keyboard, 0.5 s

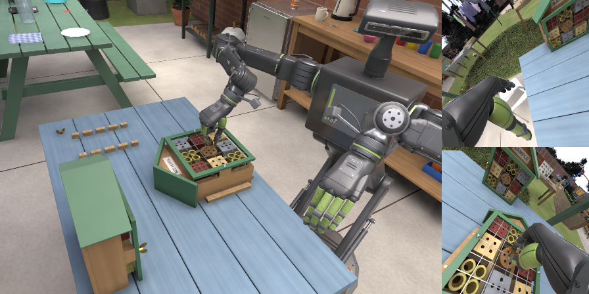R 21 619 860, 0 100 0, -88 0 -48, 2, tips 15 35 125, 16 59 125, 7 45 63, -10 43 56, -22 42 51. L 267 504 479, 0 100 0, 72 0 69, 96, tips 15 12 123, 21 -106 124, 4 -106 125, -13 -107 122, -28 -104 102. Base. Camera 771, 5 60 80, 100 -8 0

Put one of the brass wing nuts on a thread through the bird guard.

R> d35 r1 s68 x2 thumb 1 -3 1 index 0 4 1 middle -1 0 0 ring 0 -1 0 little 1 0 1 L> d1 s1
